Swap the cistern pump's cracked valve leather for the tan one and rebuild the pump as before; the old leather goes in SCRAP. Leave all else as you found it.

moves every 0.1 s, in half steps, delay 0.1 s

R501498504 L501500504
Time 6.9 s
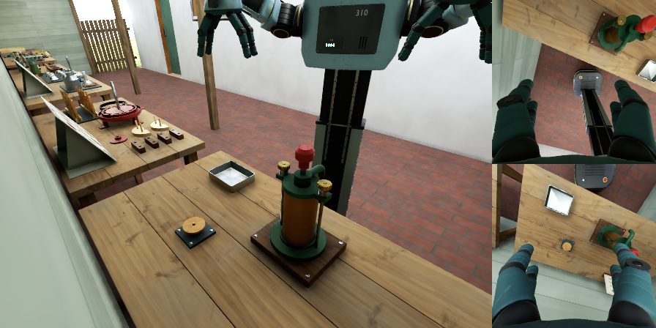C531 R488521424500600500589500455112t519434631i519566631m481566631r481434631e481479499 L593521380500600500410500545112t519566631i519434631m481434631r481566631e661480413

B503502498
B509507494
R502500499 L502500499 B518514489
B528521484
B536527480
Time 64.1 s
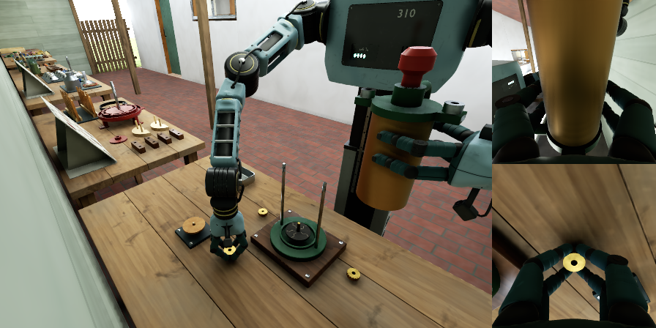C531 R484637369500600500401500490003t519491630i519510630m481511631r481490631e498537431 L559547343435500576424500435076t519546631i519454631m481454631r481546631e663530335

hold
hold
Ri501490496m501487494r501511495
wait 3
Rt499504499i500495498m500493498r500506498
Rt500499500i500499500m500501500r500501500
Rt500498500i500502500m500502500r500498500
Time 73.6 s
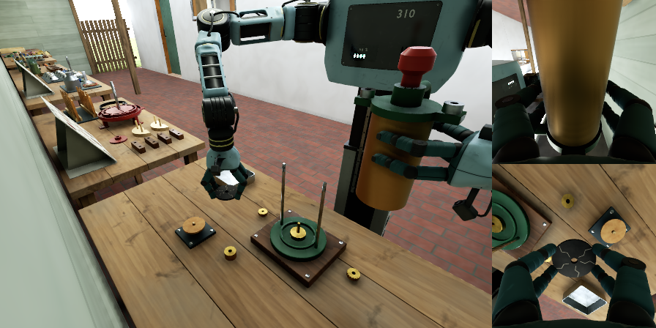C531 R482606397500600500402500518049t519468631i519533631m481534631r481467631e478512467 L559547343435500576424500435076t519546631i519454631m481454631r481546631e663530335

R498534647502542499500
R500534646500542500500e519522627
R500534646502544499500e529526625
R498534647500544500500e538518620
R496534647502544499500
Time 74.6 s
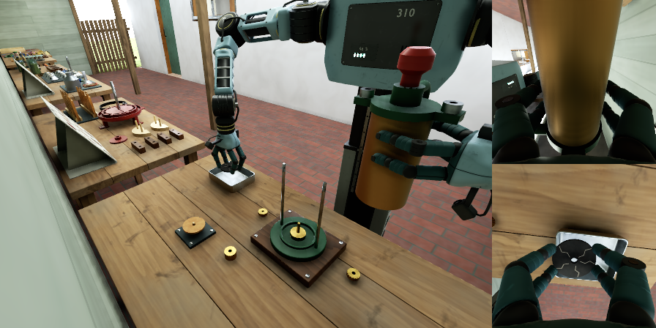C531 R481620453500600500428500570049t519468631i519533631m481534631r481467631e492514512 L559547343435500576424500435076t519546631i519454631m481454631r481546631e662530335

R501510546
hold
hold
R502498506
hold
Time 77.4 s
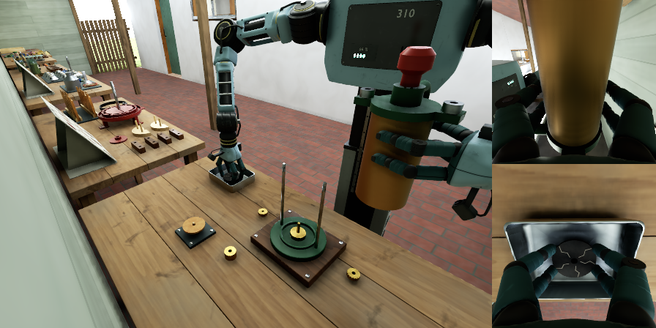C531 R481637460500600500434500575049t519468631i519533631m481534631r481467631e488519504 L558547343435500576424500435076t519546631i519454631m481454631r481546631e663530335

Rt500498500i500502500m500502500r500498500
Rt500496500i500504500m500504500r500496500
Rt500491500i500507500m500507500r500492500
Rt500492500i500507500r500492500
Rt500495500i500504500m500503500r500495500
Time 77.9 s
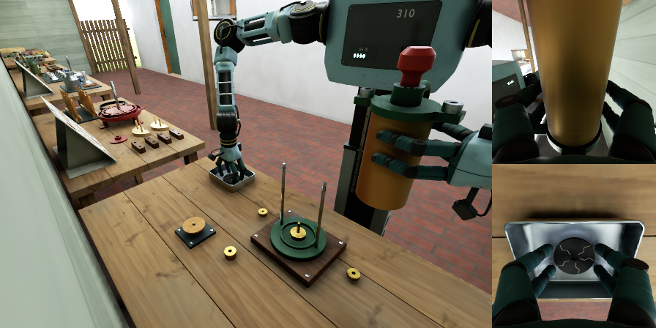C531 R481637460500600500434500575064t519460631i519540631m481541631r481460631e488519504 L559547343435500576424500435076t519546631i519454631m481454631r481546631e663530335

hold
R501488504
R503470503
R503444501500498500500
R501418496500496500500
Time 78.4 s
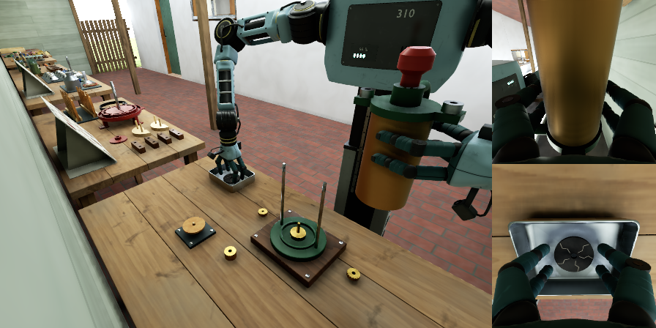C531 R481635460500600500434500575067t519458631i519541631m481542631r481458631e488518506 L558547343435500576424500435076t519546631i519454631m481454631r481546631e663530335

R494412477500488500500
R483426446500478500500
R470452415500464500500
R460478387500454500500
R454494370500448500500
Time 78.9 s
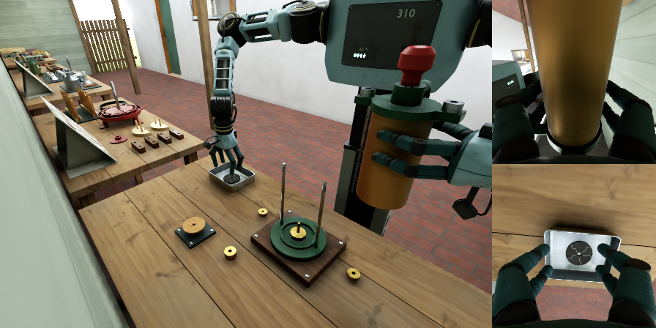C531 R477621448500600500422500563067t519458631i519541631m481542631r481458631e488516506 L559547343435500576424500435076t519546631i519454631m481454631r481546631e662530335

R454500362500446500500
R456502361498444501500e456528369
R456500361498444501500
R456500361498444501500
R454502362498444501500
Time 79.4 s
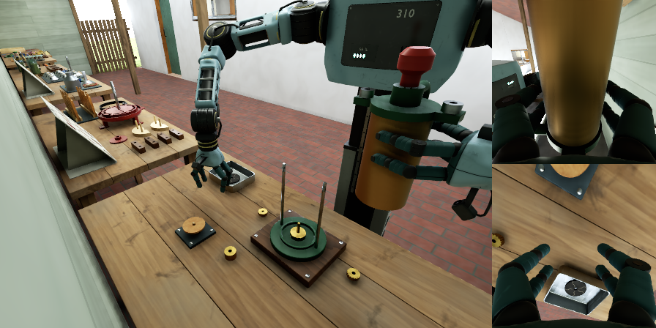C531 R467622423500600501405500532067t519458631i519541631m481542631r481458631e481521487 L558547343435500576424500435076t519546631i519454631m481454631r481546631e663530335

R455502365498446501500
R457502371496448501500
R466502391496456501500
R475500417497466503500
R484498448499476503500
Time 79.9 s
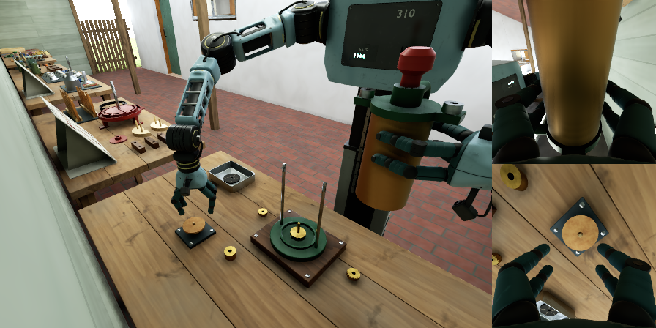C531 R459622396501600500400501497067t519458631i519541631m481542631r481458631e481527460 L558547343435500576424500435076t519546631i519454631m481454631r481546631e663530335

R491498475
R495498493
hold
hold
R501498504498500501500
hold
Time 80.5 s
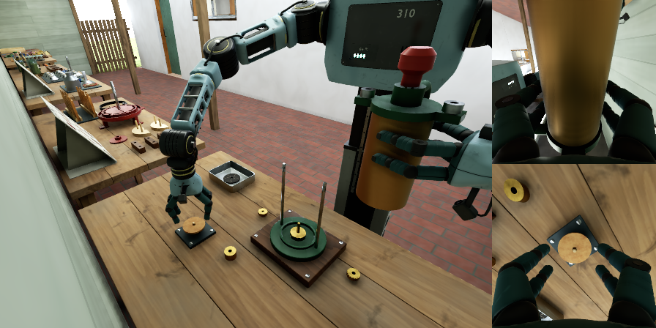C531 R457623390500600500401500489067t519458631i519541631m481542631r481458631e483529453 L559547343435500576424500435076t519546631i519454631m481454631r481546631e663530335

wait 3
R503496508
hold
hold
R502496506
hold
hold
R502504506
R502512506
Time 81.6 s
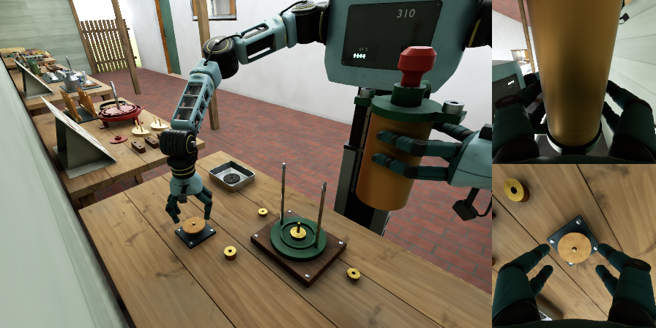C531 R457622391500600500401500489067t519458631i519541631m481542631r481458631e483529453 L559547343435500576424500435076t519546631i519454631m481454631r481546631e663530335

R502524506
R500532506
R500536506
R500536506
R502528506
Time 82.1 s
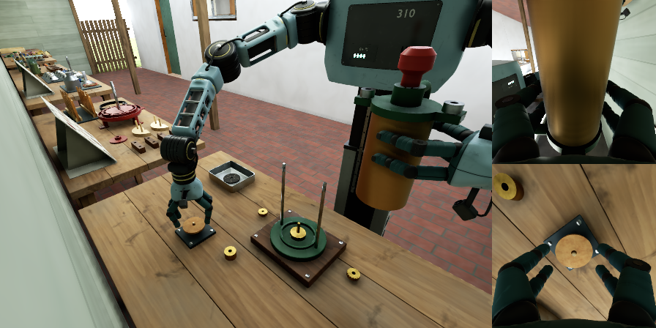C531 R456628391500600500401500489067t519458631i519541631m481542631r481458631e484532451 L559547343435500576424500435076t519546631i519454631m481454631r481546631e663530335

R503522508
hold
R502504506
hold
hold
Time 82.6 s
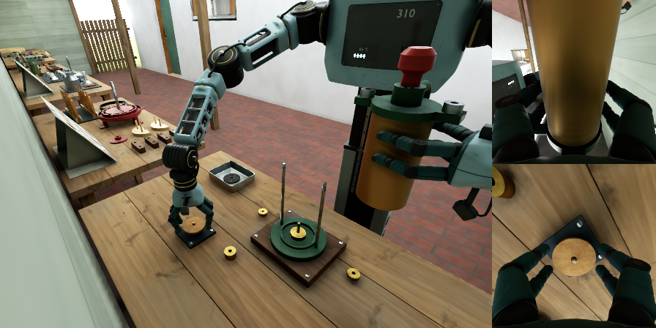C531 R456632391500600500401500489067t519458631i519541631m481542631r481458631e486535449 L559547343435500576424500435076t519546631i519454631m481454631r481546631e663530335

hold
Rt500512500i500488500m500489500r500511500
hold
Rt500512500i500488500m500488500r500512500
Rt500501500i500498500m500498500r500502500
Rt500504499i500492499m500493499r500506499
Rt500508498i500486497m500487497r500512497
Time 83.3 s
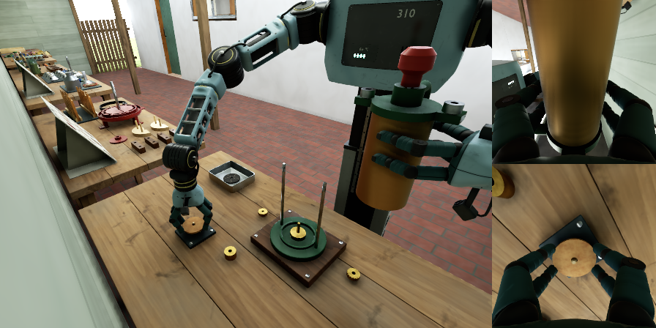C531 R456632391500600500401500489052t519466631i519534632m481535632r481466632e486535449 L559547343435500576424500435076t519546631i519454631m481454631r481546631e663530335

Rt500509498i500485497m500486497
hold
Rm500488498r500512498
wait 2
R502480506
R502462506
R506436504
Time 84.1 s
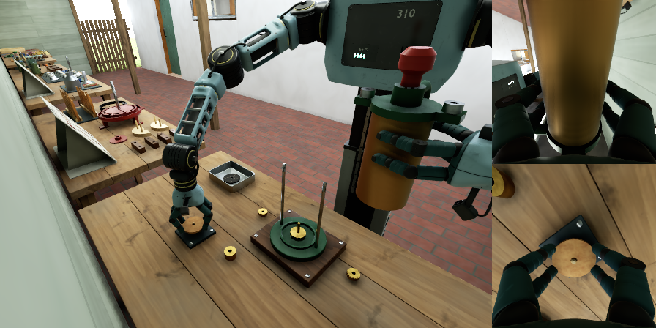C531 R456632391500600500401500489050t519467631i519533631m481533631r481467631e486534449 L559547343435500576424500435076t519546631i519454631m481454631r481546631e663530335

R513418500
R542412487
R573416472e486452503
R603424460
R617432453
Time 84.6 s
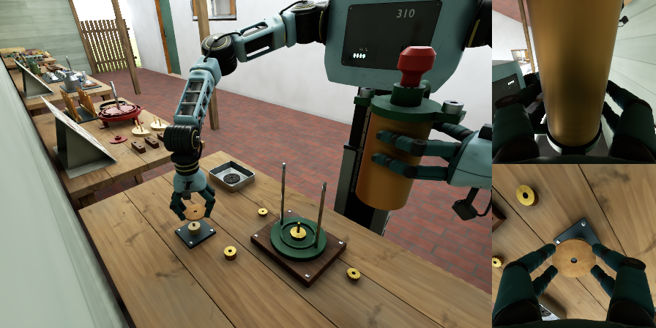C531 R461618389500600500401500489050t519467631i519533631m481533631r481467631e482526455 L559547343435500576424500435076t519546631i519454631m481454631r481546631e663530335

R626436449
R628438449
R630440453
R630444459
R634454470
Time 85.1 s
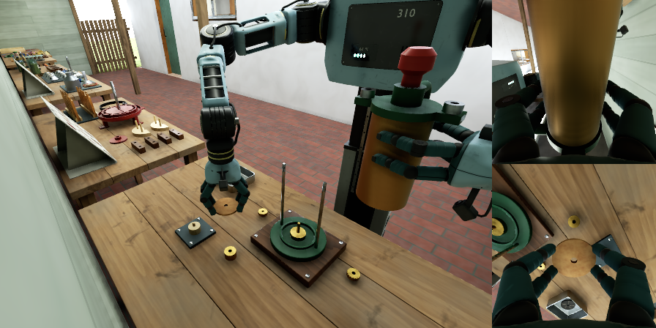C531 R486605378499600500401499489050t519467631i519533631m481533631r481467631e482519449 L559547343435500576424500435076t519546631i519454631m481454631r481546631e663530335

R639466485
R644480499e520492453
R644492511
R633510517
R617528519
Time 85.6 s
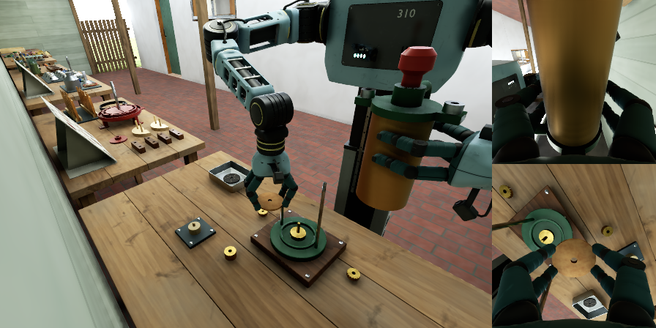C531 R516599374499600500401499489050t519467631i519533631m481533631r481467631e486517439 L559547343435500576424500435076t519546631i519454631m481454631r481546631e663530335

R582558516
R549578513
R522578509
R509564507
R504540505
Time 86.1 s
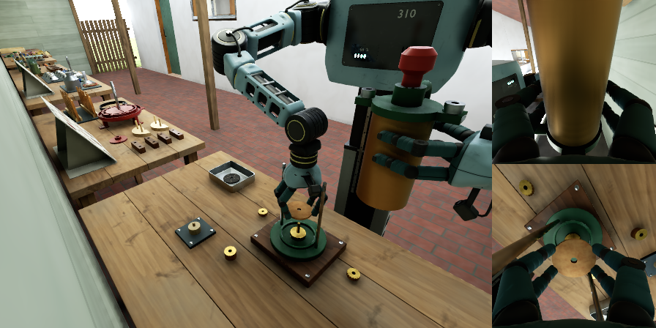C531 R529610375500600500401500489050t519467631i519533631m481533631r481467631e490524434 L559547343435500576424500435076t519546631i519454631m481454631r481546631e663530335

R502520506
hold
hold
hold
hold
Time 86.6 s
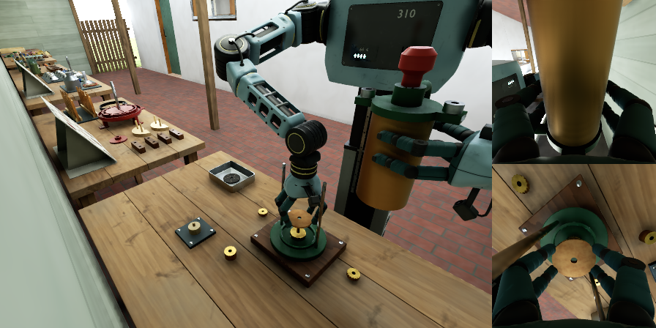C531 R530616375500600500401500489050t519467631i519533631m481533631r481467631e491527433 L559547343435500576424500435076t519546631i519454631m481454631r481546631e663530335

hold
R500508506
R500518506
R500528506
R500532506
R500532506
R500534506
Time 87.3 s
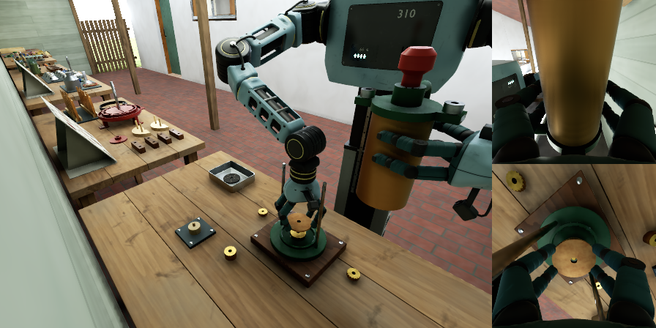C531 R530620375500600500401500489050t519467631i519533631m481533631r481467631e492529433 L559547343435500576424500435076t519546631i519454631m481454631r481546631e663530335

R499530504
R502528506
R502520506
hold
hold
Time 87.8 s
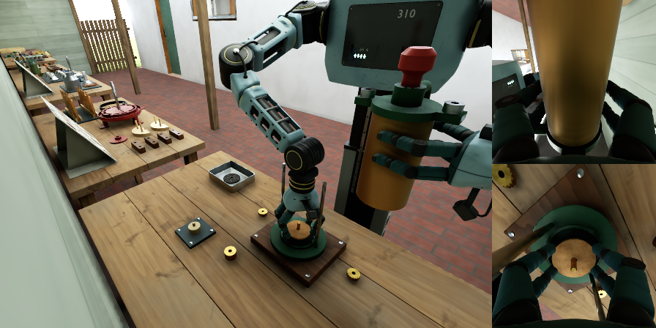C531 R530626376500600500401500489050t519467631i519533631m481533631r481467631e494532432 L559547343435500576424500435076t519546631i519454631m481454631r481546631e663530335

R499500504
hold
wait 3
Rt499506499i501490498m501491499r501509499
Rt500502500i500497500m500497500r500503500
Rt500499500i500501500m500501500r500499500
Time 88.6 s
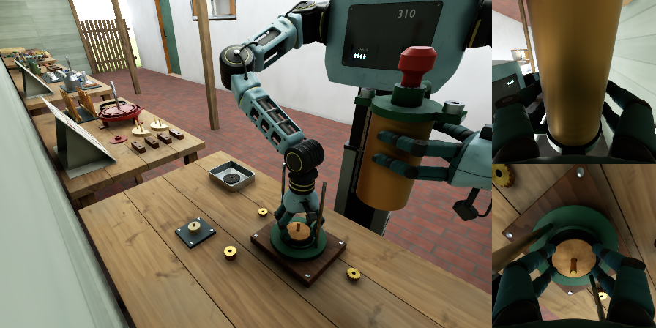C531 R530627375500600500401500489050t519467631i519533631m481533631r481467631e494533432 L559547343435500576424500435076t519546631i519454631m481454631r481546631e663530335

Rt500497500i500503500m500503500r500497500
Rt500496500i500504500m500504500r500496500
Ri500503500m500503500
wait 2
R502494506
R502478506
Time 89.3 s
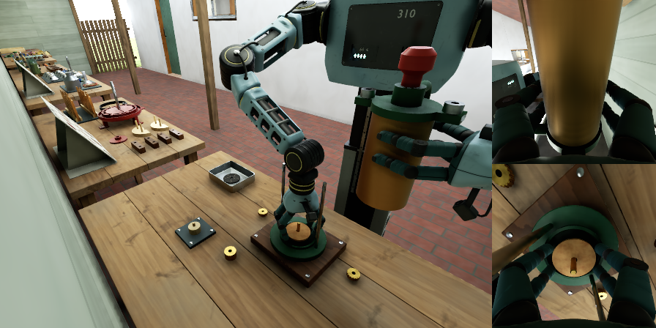C531 R530627376500600500401500489059t519462631i519538631m481538631r481462631e494533432 L559547343435500576424500435076t519546631i519454631m481454631r481546631e663530335

R499456504
R499422504
R499394504
R492378503
R480378503
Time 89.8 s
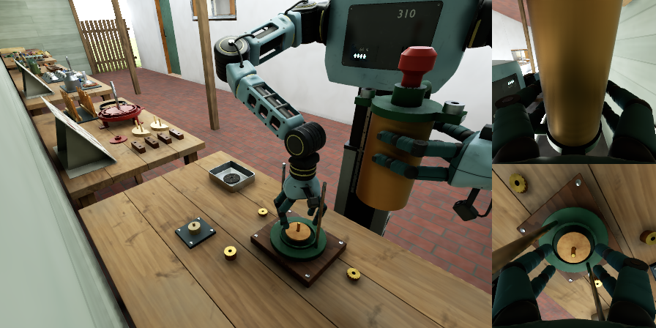C531 R529614375500600499401500489059t519462631i519538631m481538631r481462631e491527433 L559547343435500576424500435076t519546631i519454631m481454631r481546631e663530335

R449404499
R414434496
R383466492
R367488489
R369514489
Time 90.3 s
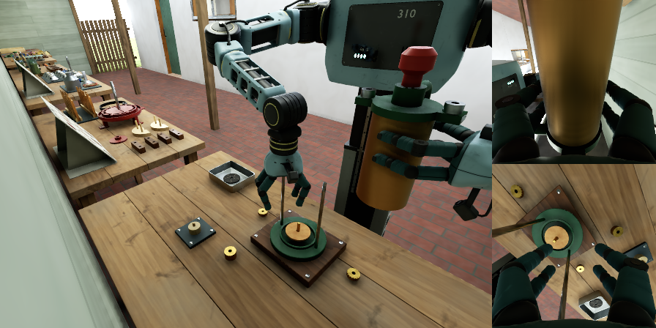C531 R515599374500600500401500489059t519462631i519538631m481538631r481462631e486518440 L559547343435500576424500435076t519546631i519454631m481454631r481546631e663530335

R380540489
R395570490
R412596491
R425608490
R438608492
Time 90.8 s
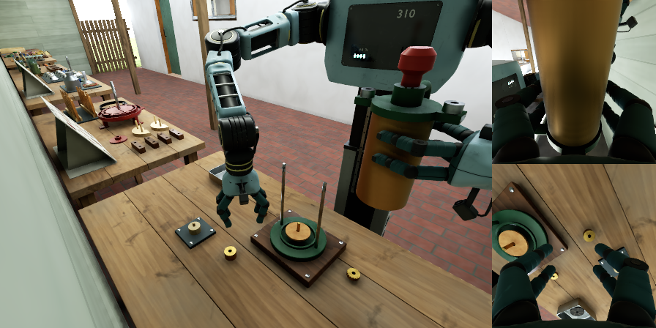C531 R492611370501600500401501489059t519462631i519538631m481538631r481462631e486523441 L559547343435500576424500435076t519546631i519454631m481454631r481546631e663530335

R452590496
R466568499
R482540502
R492520503
hold
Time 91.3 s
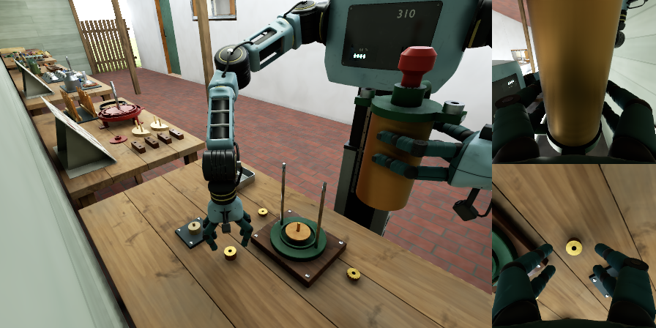C531 R484626369500600500401501489059t519462631i519538631m481538631r481462631e492533436 L559547343435500576424500435076t519546631i519454631m481454631r481546631e663530335

hold
hold
hold
R502510506t500512500i500488500m500488500r500512500
R502522506500502500500
R502538506t500508500i500492500m500492500r500508500
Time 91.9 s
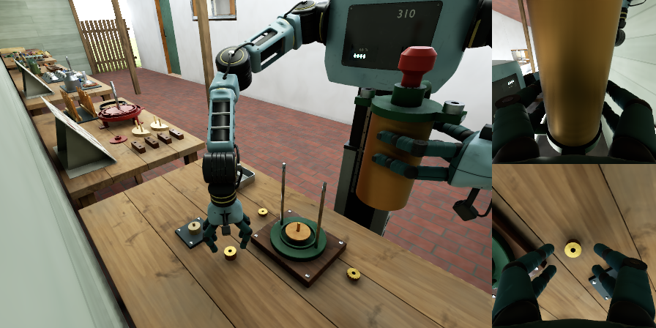C531 R483629368500600500401500489044t519471631i519531631m481531631r481469631e493535435 L559547343435500576424500435076t519546631i519454631m481454631r481546631e663530335

R503546503t500504500i500494499m500494499r500506499
R503546503i500497500m500497500r500503500
R503536503t500503500i500494499m500494499r500505499
R502522506t499500500i500499500m500499500r500500501
Rt499500500r500500501
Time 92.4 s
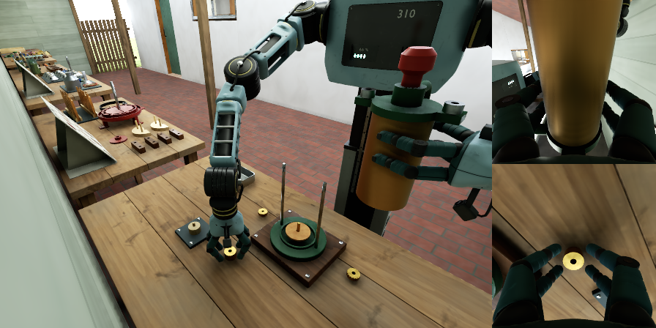C531 R484637368500600500401500490033t519475631i519524631m481524631r481475631e498539432 L559547343435500576424500435076t519546631i519454631m481454631r481546631e663530335

Rr500499500
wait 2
Rt501504500i500495500m500496500r500505500
hold
Rt500504500m500496500
Rt500504500i500495500m500496500r500505500
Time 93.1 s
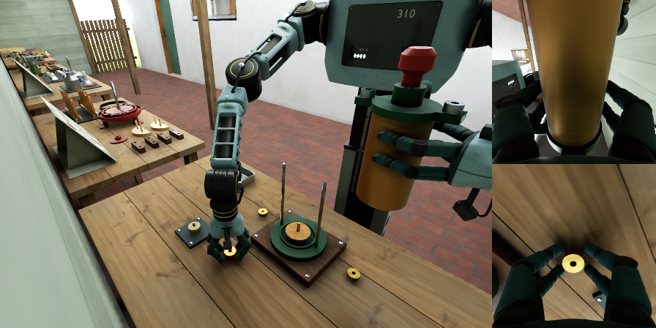C531 R484638368500600500401500490028t519477631i519522631m481523631r481478631e499540432 L559547343435500576424500435076t519546631i519454631m481454631r481546631e663530335

Rt500504500i500495500m500496500r500505500
Rt500504500m500496500r500505500
Rt500504500i500495500m500496500r500505500
Rt500504500i500495500m500496500r500505500
Rt500504500i500495500m500496500r500505500
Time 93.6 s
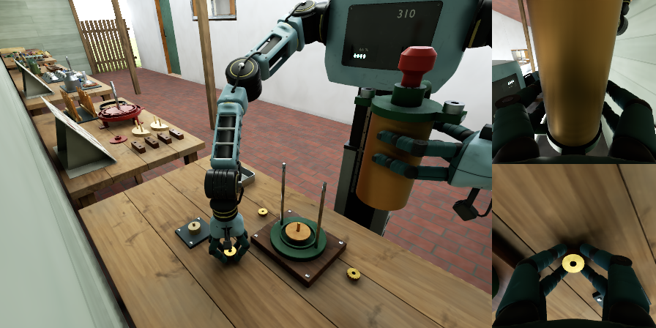C531 R484638368500600500401500490015t519484631i519515631m481517631r481485631e499540432 L559547343435500576424500435076t519546631i519454631m481454631r481546631e663530335

Rt500504500i500495500m500496500r500505500
Rt500504500i500495500m500496500r500501500
Rt500504500i500501500m500501500
Rt500501500i500499500m500499500r500502499
Rt500502499i500494498m500494498r500508497
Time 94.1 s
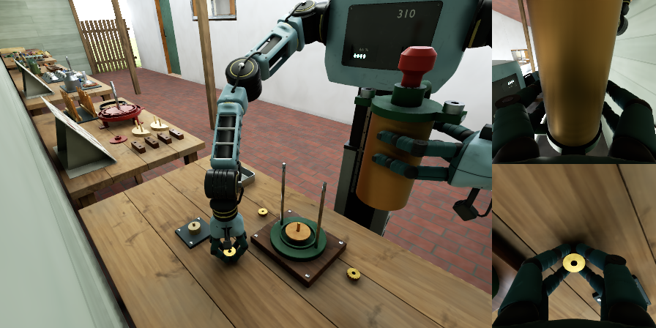C531 R484638368500600500401500490006t519489631i519511631m481514631r481487632e499540432 L559547343435500576424500435076t519546631i519454631m481454631r481546631e663530335

Rt500505498i500488495m500488496r500513495
Rt500506497i500487494m500488495r500513495
Ri500490495
hold
hold
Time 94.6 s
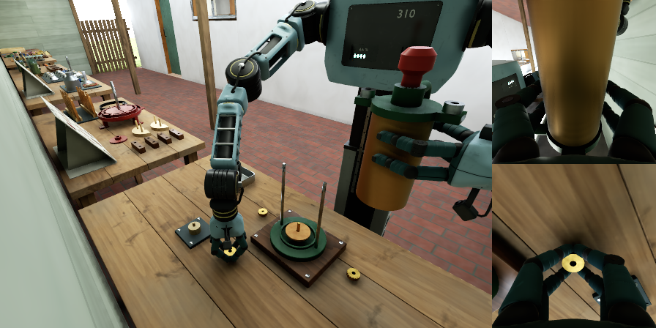C531 R484638368500600500401500490000t519492629i519506629m481512630r481489631e499540432 L559547343435500576424500435076t519546631i519454631m481454631r481546631e663530335

hold
R502496506
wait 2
R502480506
R502460506
R503432508
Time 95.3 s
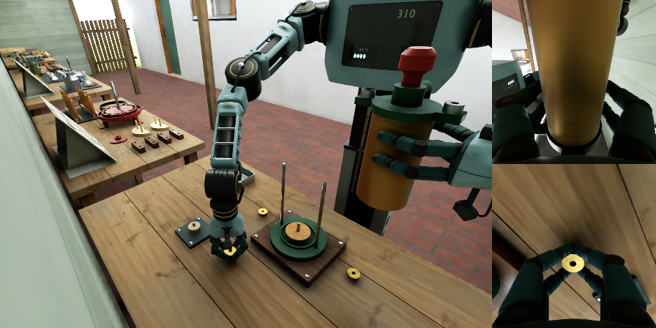C531 R484637368500600500401500490000t519492629i519506629m481511630r481489631e499540432 L559547343435500576424500435076t519546631i519454631m481454631r481546631e663530335

R508408510
R526388514t500504498i500491496m500490495r500513494e450428528
R546374518m500489495
R565370522
R576374524m500490496
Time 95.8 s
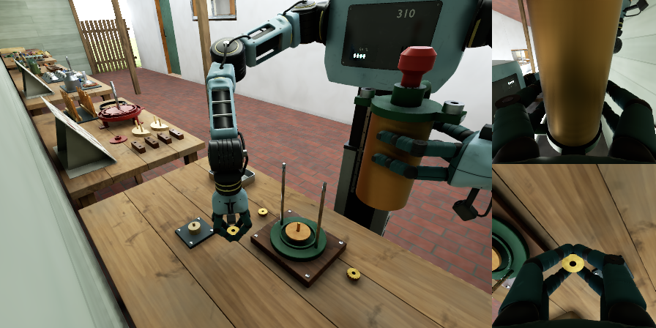C531 R488617369500600500401500490000t519492629i519506629m481511630r481490631e489528438 L559547343435500576424500435076t519546631i519454631m481454631r481546631e663530335

R591392525
R605416527
R623444525
R633470523
R637494522
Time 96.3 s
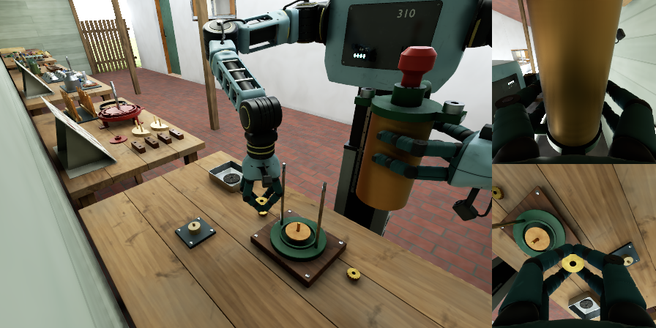C531 R511599373499600500401499490000t519492629i519506629m481510630r481490630e485517441 L559547343435500576424500435076t519546631i519454631m481454631r481546631e663530335

R630514520
R599542516
R566564513
R533568510
R513558508
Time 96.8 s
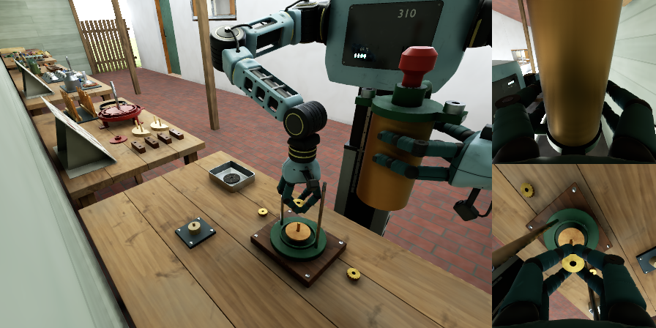C531 R529608375500600500401500490000t519492629i519506629m481510630r481490630e490523434 L559547343435500576424500435076t519546631i519454631m481454631r481546631e663530335

R505538507
R502520506
hold
hold
hold
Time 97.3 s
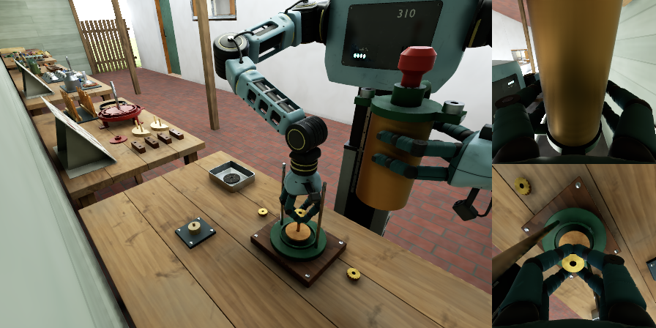C531 R530613375500600500401500490000t519492629i519506629m481510630r481490630e491525433 L559547343435500576424500435076t519546631i519454631m481454631r481546631e663530335

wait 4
R499498504
hold
hold
R500496506
R500496506
hold
R500502506
R501510508
R501520508
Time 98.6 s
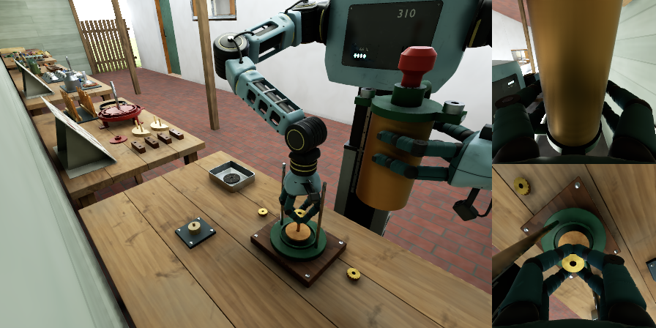C531 R529614375500600500401500490000t519492629i519506629m481510630r481490630e491526433 L559547343435500576424500435076t519546631i519454631m481454631r481546631e663530335

R501526508
R500530506
R502530506
R500530506
R502526506
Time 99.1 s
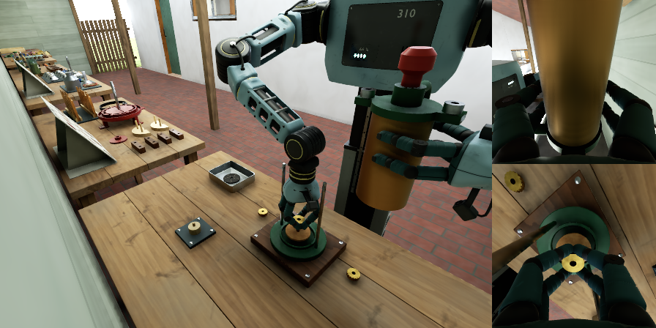C531 R529620375500600500401500490000t519492629i519506629m481510630r481490630e492529433 L559547343435500576424500435076t519546631i519454631m481454631r481546631e663530335

R500520506
R500512506
R500506506
hold
hold
